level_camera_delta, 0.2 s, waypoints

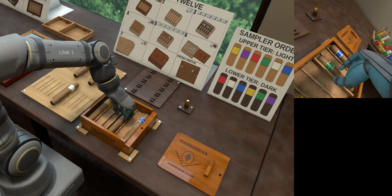R -28 600 519, -10 99 7, 84 12 -52, 13, tips 13 21 104, 13 56 105, 6 37 53. Base. Camera 656, 6 71 71, 100 -8 0

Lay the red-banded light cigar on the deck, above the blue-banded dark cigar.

R500500500500500500501t500500500i500502500m500499503
